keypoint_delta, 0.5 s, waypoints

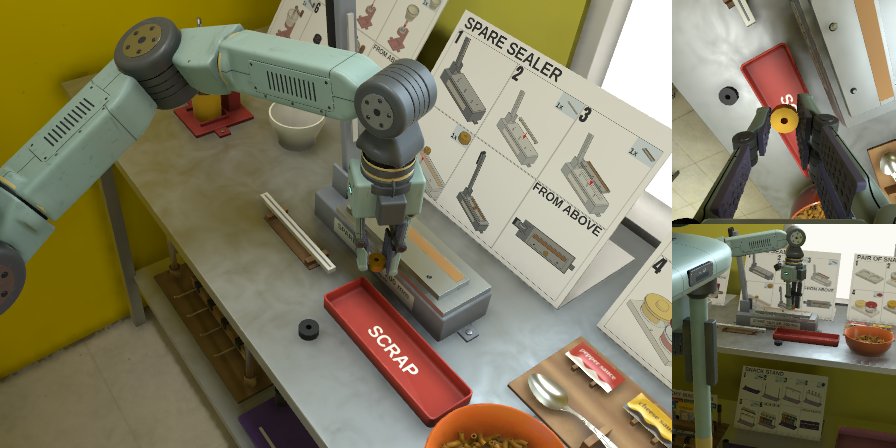R 86 659 637, 1 100 0, 99 -1 14, 23. Camera 1574, 3 69 73, 100 -5 0

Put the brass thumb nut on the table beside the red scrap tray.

R458551404509501527487501472
